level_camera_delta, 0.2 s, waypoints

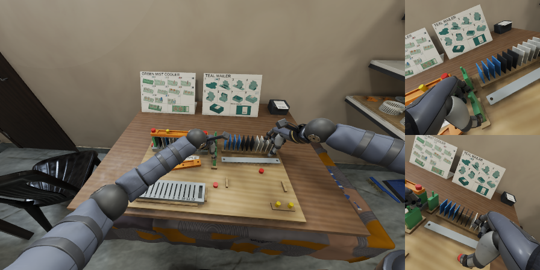R 281 457 443, -29 96 2, 8 0 100, 46, tips 15 5 124, 15 88 126, 6 44 75, -10 40 66, -21 39 60. L 59 536 481, 30 95 -3, -8 0 -100, 32, tips 15 -15 124, 15 -79 125, 6 -44 69, -10 -40 61, -21 -40 55. Base. Head -10 41. Camera 1436, 0 66 75, 100 0 0

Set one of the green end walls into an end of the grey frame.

R500499500500499500499t500500500i500500500m500500500r500500499l500500500 L500499500500500501486t502470493i504530493m500500498r500500498l500500498 B501500500 E502500
